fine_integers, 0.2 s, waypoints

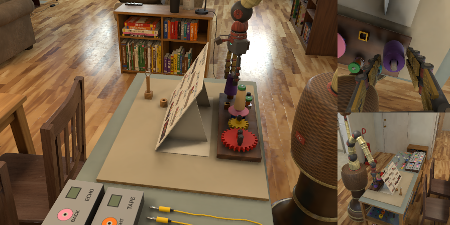R 380 -290 138, 1 -1 -100, -1 -100 1, 55. Base. Camera 886 885 751, -16 -83 -53, -98 19 0
37979,-28987,13764,31334,-130,188,5549,0,0,0

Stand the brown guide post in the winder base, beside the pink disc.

38091,-29020,16571,31348,6,167,5550,6,-10,0
